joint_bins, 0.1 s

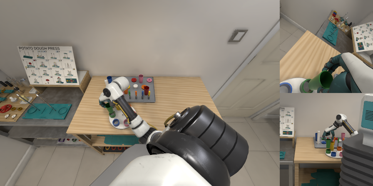R joints 13 2 114 24 -95 -30, 461 -174 132, 1 0 -100, 78 63 0, 35, tips 15 20 124, 24 70 125, 6 71 126, -10 42 56, -22 41 51. Torso joints 462. Base. Head -44 50. Camera 45 -57 710, 46 -45 -76, -70 -72 0

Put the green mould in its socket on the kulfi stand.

127 128 129 129 128 128 54 128 127 128 128 128 128 128 129 128 128 128 128 128 128 128 128 128 128 128 128 128
